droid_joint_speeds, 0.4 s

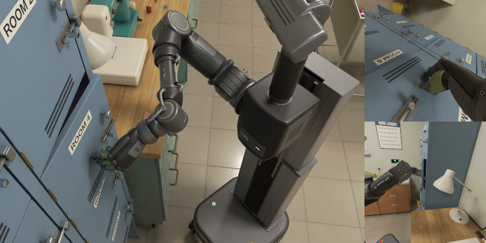R joints 151 51 50 124 -119 -72 2, 520 -169 311, 51 -77 -38, 76 61 -22, 6, tips 16 39 113, 25 61 112, 6 61 114, -11 61 112, -27 63 99. Torso joints 790. Camera 636 309 1053, -37 -47 -80, -79 62 0

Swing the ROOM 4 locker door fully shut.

[-0.01, 0.07, -0.09, -0.07, -0.06, 0.09, -0.11, 0.92, 0.000, 0.000, 0.000, 0.000, 0.000, 0.000, 0.000, 0.000, 0.000, 0.000, 0.000, 0.000, 0.000, 0.000, 0.000, 0.000]
